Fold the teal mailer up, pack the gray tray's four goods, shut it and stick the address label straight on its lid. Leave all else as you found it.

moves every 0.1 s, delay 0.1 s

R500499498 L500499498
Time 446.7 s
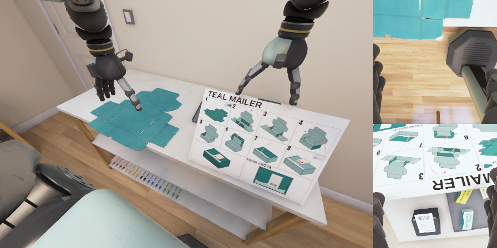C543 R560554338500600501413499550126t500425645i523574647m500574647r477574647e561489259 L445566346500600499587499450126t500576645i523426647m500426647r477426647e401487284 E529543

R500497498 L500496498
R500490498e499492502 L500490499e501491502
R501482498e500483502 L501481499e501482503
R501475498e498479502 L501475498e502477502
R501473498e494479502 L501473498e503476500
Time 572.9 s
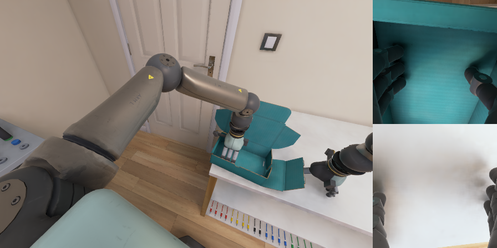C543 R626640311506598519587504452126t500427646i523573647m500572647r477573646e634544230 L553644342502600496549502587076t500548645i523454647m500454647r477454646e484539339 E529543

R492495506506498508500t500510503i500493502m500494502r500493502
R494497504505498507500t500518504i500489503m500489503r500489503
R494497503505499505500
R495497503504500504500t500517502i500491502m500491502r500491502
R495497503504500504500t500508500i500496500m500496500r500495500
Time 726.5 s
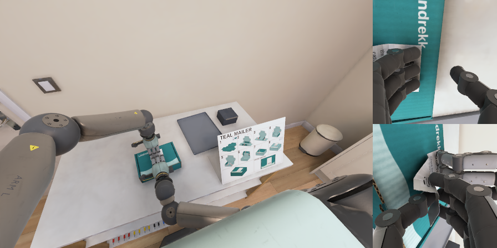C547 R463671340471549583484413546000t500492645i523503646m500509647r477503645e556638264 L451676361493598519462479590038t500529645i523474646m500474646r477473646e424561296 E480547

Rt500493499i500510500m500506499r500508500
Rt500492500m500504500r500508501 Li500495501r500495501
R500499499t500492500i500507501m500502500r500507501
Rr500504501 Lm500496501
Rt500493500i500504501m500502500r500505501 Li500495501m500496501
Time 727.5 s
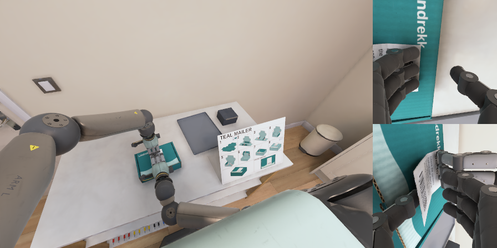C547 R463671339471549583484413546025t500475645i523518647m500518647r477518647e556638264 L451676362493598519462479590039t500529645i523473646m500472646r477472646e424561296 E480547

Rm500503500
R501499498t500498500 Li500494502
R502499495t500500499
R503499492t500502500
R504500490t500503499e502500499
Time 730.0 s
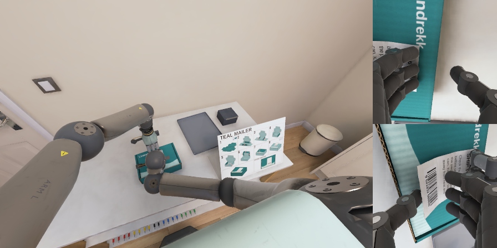C547 R464672337488590543468456584026t500477645i523521647m500521647r477521647e541631286 L451677361500600500462500592039t500529645i523472647m500472647r477472647e435568296 E480547

hold
hold
hold
R500499498
R501498495 Li500499500
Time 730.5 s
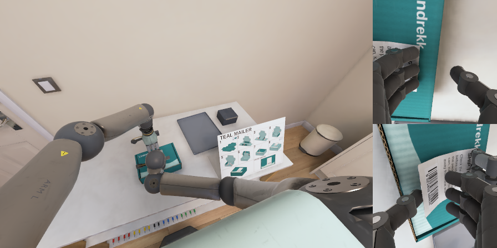C547 R464672336488590543468456584026t500477645i523521647m500521647r477521647e541631287 L451677362500600500462500592039t500529645i523472647m500472647r477472647e435569297 E480547

R502498494 Lr500501500
R503499494
R502499494
R501498494 Li500500501
R502498494
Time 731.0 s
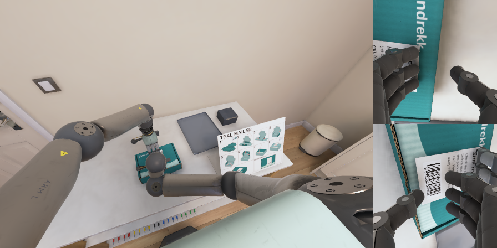C547 R465671334488589543468455584026t500477645i523521647m500521647r477521647e544628292 L451677362500600501462500592039t500529645i523472646m500472646r477472646e435569296 E480547

R502499496 Lm500500501
hold
hold
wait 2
R501501493505496504500t500501500i500499500m500499500r500499500e515517467 L498505496507500503500
R502503487511492508500t500502500i500498500m500498500r500498500e528530432 L500503495513500506500
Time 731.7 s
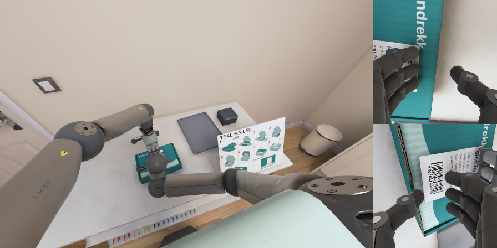C547 R466671333487589544468455583026t500477645i523521647m500521647r477521647e547630289 L451677361499600501461499592039t500529645i523472647m500472646r477472646e432567296 E480547

R505505484514490509500t500504499e535528420 L500503495511500504500
R505503485515490510500t500507498i500497499m500496499r500496499e539516432
R504504486514490510500t500501500i500499500m500499500r500499500 Lr500499501
R504504486514490511500t500503499i500498499m500498499r500498499 L498505499501500501500i500498501m500498501
R503505486514490511500t500500501i500499500m500499500r500499500 Lm500497501
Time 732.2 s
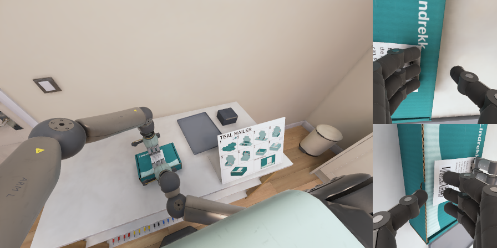C547 R467673326464572559464431563019t500482644i523519646m500518647r477518646e568638259 L451676361495599512462487591037t500529645i523474646m500474646r477474646e425565296 E480547

R503505485514490511500t500499500m500499500r500501500 Li500497501r500498501
R503506484514489510500t500502499m500499500r500499500 Lm500497501
R503507485513490510500t500501500 Li500497501m500496501
R502512489511492509500t500502500i500497500m500497500r500497500 Li500497501r500498501
R501519492509493506500t500502500i500499500m500499500r500499500
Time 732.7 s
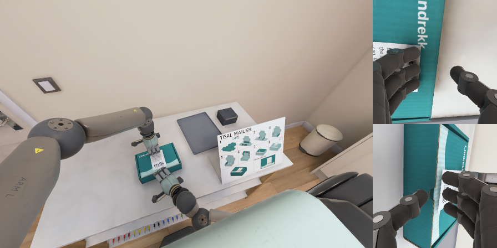C547 R468676318442548566469412537016t500483644i523518646m500517646r477517646e585633256 L451676361495599512462487591038t500529645i523473646m500474646r477473646e424565296 E480547

R500527496506496503500t500505498i500497499m500497499r500498499 Li500497501m500496501r500498501
R498530502t500500501i500499500m500499500r500499500 Li500496501r500497501
R495523508t500501500 Lm500496501
R495513511t500503499i500499500m500498500r500499500
R496505508t500499501i500499501m500500501r500499501 Lm500496501
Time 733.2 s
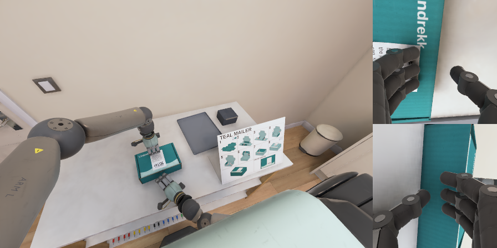C547 R468689319437541566471409529012t500485644i523515646m500515646r477515646e582634257 L451676361495599512462487591038t500529645i523473646m500473647r477473647e425565296 E480547

Lm500496501
Rm500501500
hold
Rr500501500 Lm500495501
hold
hold
R499500500
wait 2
L500505494
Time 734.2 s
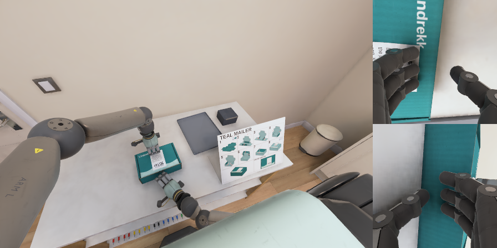C547 R467690321437541566471409529013t500484645i523515647m500515646r477514646e581634257 L451676361495599513462487591039t500529645i523472646m500472647r477472647e425565296 E480547

L503505488
Rr500502501 L505505483i500496501r500497501
L506504480
L506504480i500495501m500494501r500495501
L506504481
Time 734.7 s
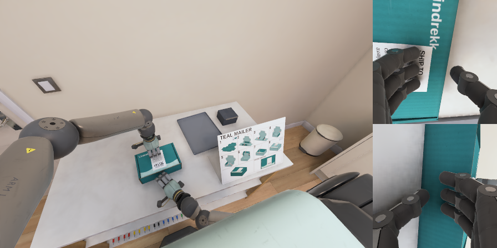C547 R467690320437541566471409529013t500484645i523515647m500515646r477514646e582634257 L453676355495599513462486591038t500529645i523473646m500473646r477474646e420563295 E480547

L506504481i500495501
L506504481r500495501
L506505480i500494502
Rr500503501 L506505480r500494501
L506504480i500494502
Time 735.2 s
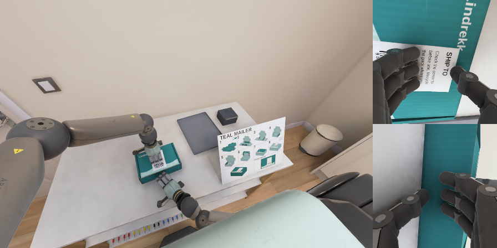C547 R467690320437541566471409529013t500484645i523515647m500515646r477514646e582634257 L456677347495599513461486591039t500529645i523473646m500472646r477473646e416563293 E480547

L506503481m500495502r500494501
L506504481
L506504481i500494501
L505504484i500494501
Lr500497501
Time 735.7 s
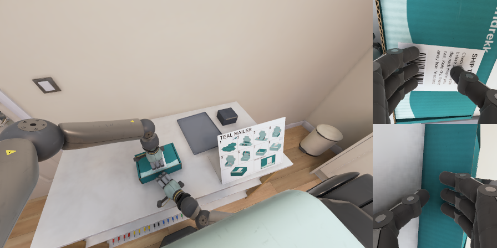C547 R467690320437541566471409529013t500484645i523515647m500515646r477514646e582634257 L460677338495599513461486591039t500529645i523472647m500472647r477470647e413563293 E480547

Li500494501r500498501
Rr500504501 Lm500496501
Li500495501
R506493496499500500500i500501499r500505501e508497503 L496493495501501500500t500501500i500495501m500495501
R517482488498502499500e520492497 L490473492501502499500
R529474490496505497500t500497500i500503500m500502500 L478461490503504498500t500503500i500499499m500499499
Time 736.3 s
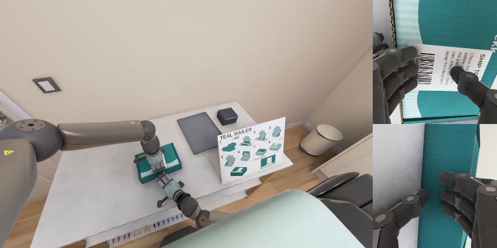C547 R469687319437542566471409530013t500484645i523515646m500515646r477517647e586633256 L459674336495599513462486592043t500529645i523468648m500468648r477469648e410559291 E480547

R535472503494507496500r500500499 L465464483504507496500t500502500i500502499m500502499r500501499
R537473515493508495500t500497499i500503500m500503500r500500499 L456473478504509495500t500503500i500502499m500501499r500500499
R537474518493509495500t500497499m500503500r500501499 L453476479504510494500
R538474519493510495500t500497500i500502500m500503500r500502500 L453476479504510494500t500503500i500499500m500498500r500498500e447480452
R539475519493510495500t500496500i500503500m500503500r500503500e521486511 L454476479505509495500t500503500r500498500
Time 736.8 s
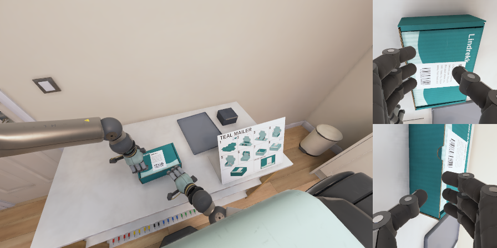C547 R489673324451554568470416545020t500481645i523518646m500518646r477518646e600626257 L439658328506598520475482595046t500532645i523468647m500469647r477469647e380547272 E480547

R540474519493509495500i500504500m500503500r500503500 L455476479505509495500t500503500i500498500m500497500r500497500
R540473519493509495500t500496500m500503500r500503500 L455475479504509495500t500503500i500498500
R539475518493509495500i500503500m500503500r500503500 L465482483503507496500i500498500
R538475519493509495500t500496500i500503500m500504500r500503500 L484491492
R530480516494508496500m500503500 L497498498500501500500
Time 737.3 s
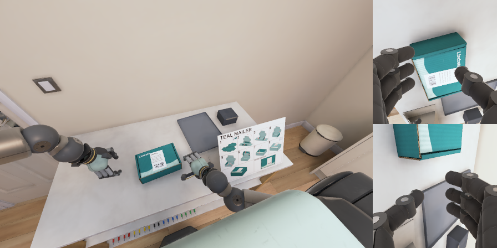C547 R511660335468567566472426561028t500476645i523522646m500522646r477523646e613614266 L417646319518595526487476596052t500535645i523466647m500466647r477466647e364543247 E480547

R516491509t500498500
hold
hold
hold
hold
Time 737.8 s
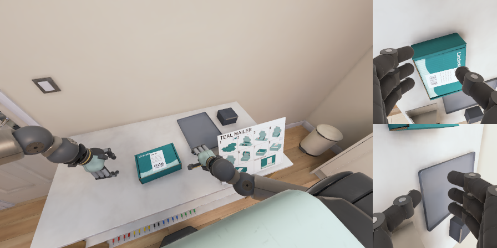C547 R517656338473571565473429565033t500474645i523524646m500525646r477524646e615612267 L417646318517595526487476596052t500536645i523466647m500466647r477466647e364542247 E480547

hold
R500500498
hold
R500499498
hold
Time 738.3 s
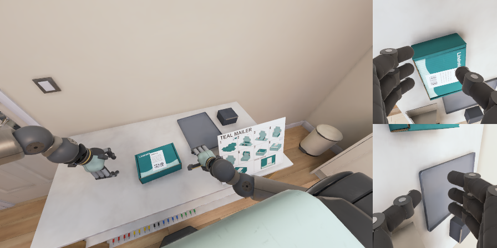C547 R516656337473571565473429565033t500474645i523524646m500525646r477524646e615612266 L417646318517595526487476596052t500536645i523466647m500466647r477466647e364542247 E480547

hold
hold
hold
hold
hold
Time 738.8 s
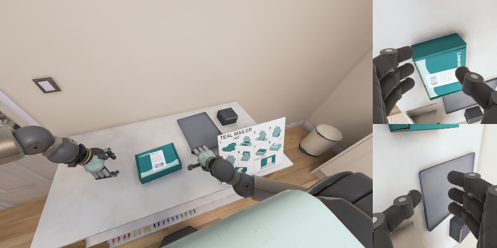C547 R516656337473571565473429565033t500474645i523524646m500525646r477524646e615612267 L417646318517595526487476596052t500536645i523466647m500466647r477466647e364542247 E480547

hold
hold
hold
hold
hold
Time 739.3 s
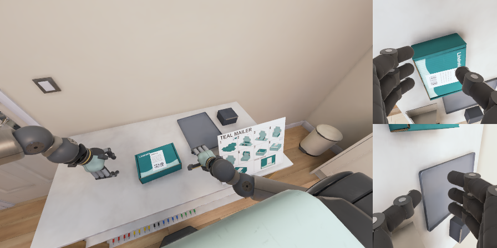C547 R516656337473571565473429565033t500474645i523524646m500525646r477524646e615612267 L417646318517595526487476596052t500536645i523466647m500466647r477466647e364542247 E480547

done
